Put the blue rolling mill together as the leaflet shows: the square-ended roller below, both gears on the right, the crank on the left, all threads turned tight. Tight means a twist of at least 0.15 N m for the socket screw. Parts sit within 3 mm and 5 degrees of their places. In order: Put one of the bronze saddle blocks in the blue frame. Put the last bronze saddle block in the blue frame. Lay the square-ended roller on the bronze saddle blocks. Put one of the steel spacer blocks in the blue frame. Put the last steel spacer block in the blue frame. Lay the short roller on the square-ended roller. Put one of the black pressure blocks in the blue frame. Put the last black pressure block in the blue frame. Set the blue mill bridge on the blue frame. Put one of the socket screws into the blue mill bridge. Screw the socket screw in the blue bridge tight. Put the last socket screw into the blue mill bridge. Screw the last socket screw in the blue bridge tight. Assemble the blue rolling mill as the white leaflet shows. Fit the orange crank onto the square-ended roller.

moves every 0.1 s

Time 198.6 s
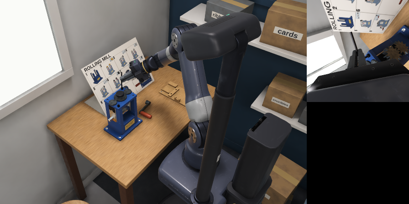C543 R453730544413549495549587503006e526640493

R505499500500511500500
R505500500500510500500
R505500500499508500500
R504500500499505500500
hold
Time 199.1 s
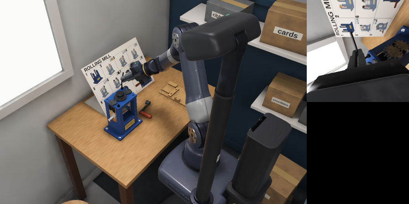C543 R454730544413548508548588497006e527638489

hold
R503499500499499499500
R502499499499496499500
R501499499499493500500
R500499499499491500500
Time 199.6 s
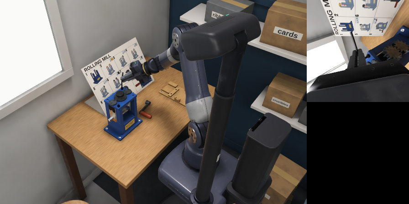C543 R454730544413549503549587499006e527639490

R500499499500493500500
R501497499500496500500
R501489499500498500500
R501480498500498500500
R499475493501494497500
